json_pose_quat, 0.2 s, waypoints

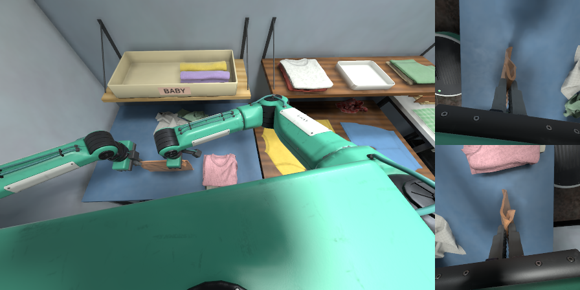R 412 106 209, 14 3 -99, -98 15 -14, 5. L 438 287 208, 14 -8 -99, 98 -15 15, 5. Base. Camera 121 -10 807, 49 -9 -87, -18 -98 0
{"right": {"position": [0.412, 0.106, 0.209], "rotation": [0.062, -0.649, 0.757, -0.036], "gripper": 0.005}, "left": {"position": [0.438, 0.287, 0.208], "rotation": [0.075, 0.757, 0.649, 0.029], "gripper": 0.005}, "base": [0.000, 0.000, 0.000]}

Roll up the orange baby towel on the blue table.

{"right": {"position": [0.407, 0.106, 0.228], "rotation": [0.066, -0.650, 0.756, -0.044], "gripper": 0.004}, "left": {"position": [0.433, 0.287, 0.227], "rotation": [0.079, 0.757, 0.648, 0.032], "gripper": 0.004}}
